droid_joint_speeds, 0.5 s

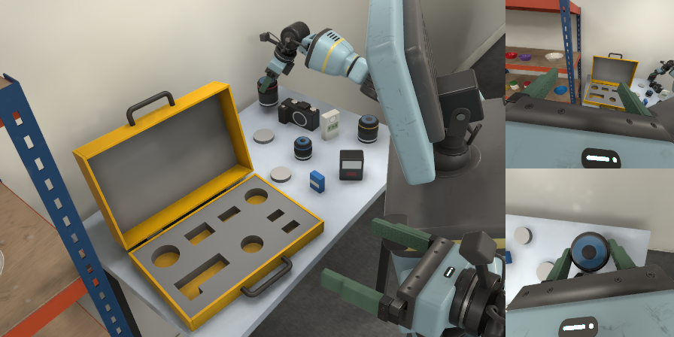R joints 71 64 -27 55 -114 77 -14, 547 -692 109, 49 -6 -87, -13 -99 0, 67. L joints 74 81 44 143 116 -90 -140, 178 299 489, 91 -40 -9, -41 -90 -17, 110. Torso joints 487. Base. Camera 167 695 961, 24 -72 -65, -97 -25 -8

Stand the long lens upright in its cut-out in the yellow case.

[-0.15, 0.26, 0.08, 0.83, 0.19, 0.27, 0.49, 0.48, 0.00, 0.00, 0.00, 0.00, 0.00, 0.01, 0.00, 0.00, 0.000, 0.000, 0.000, 0.000]
